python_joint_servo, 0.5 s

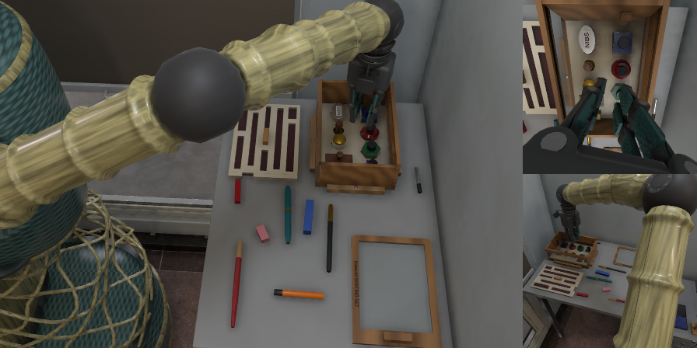R joints 127 7 51 85 -47 -67 -16, 780 99 122, 0 0 -100, 95 -33 0, 22. Torso joints 480. Camera 591 -820 1074, -2 62 -78, 100 1 -1
arm.servo_j([2.210, 0.123, 0.889, 1.480, -0.817, -1.161, -0.271])
arm.gripper.move(0.022)
torso.move(0.480)

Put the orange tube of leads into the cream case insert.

arm.servo_j([2.330, 0.251, 0.768, 1.692, -0.795, -1.066, 0.033])
torso.move(0.481)
